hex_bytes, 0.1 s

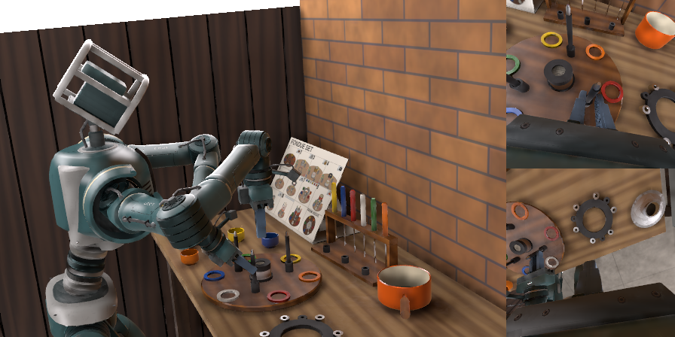R -24 529 1355, -1 100 -1, 18 -1 -98, 0. L -66 710 1563, 65 72 24, 35 -1 -94, 17. Base. Camera 803, -2 27 96, 100 8 0

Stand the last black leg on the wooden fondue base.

800800800800800800FF9800800800800800800C3E800800800
